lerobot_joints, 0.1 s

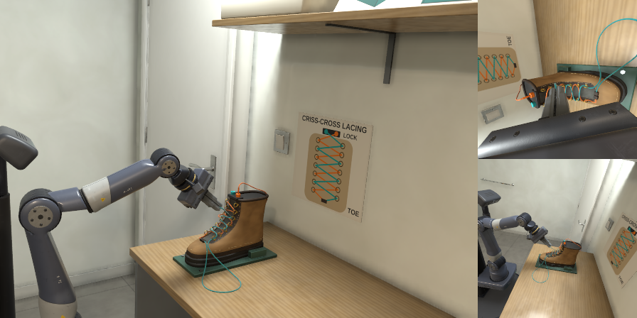R joints 11 -2 68 7 65 67, 497 -61 209, 76 -4 -65, -64 -22 -74, 2. Torso joints 172. Base. Camera -205 -1167 642, 56 80 -21, 83 -56 6
{"j1.pos": 11.0, "j2.pos": -2.4, "j3.pos": 67.6, "j4.pos": 6.7, "j5.pos": 65.5, "j6.pos": 67.1, "grip.pos": 1, "t1.pos": 172.3, "forward.pos": 0.0, "left.pos": 0.0, "turn_left.pos": 0.0}

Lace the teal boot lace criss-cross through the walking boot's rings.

{"j1.pos": 4.3, "j2.pos": -4.9, "j3.pos": 74.4, "j4.pos": -5.3, "j5.pos": 54.9, "j6.pos": 85.9, "grip.pos": 0, "t1.pos": 172.3, "forward.pos": 0.0, "left.pos": 0.1, "turn_left.pos": 0.0}
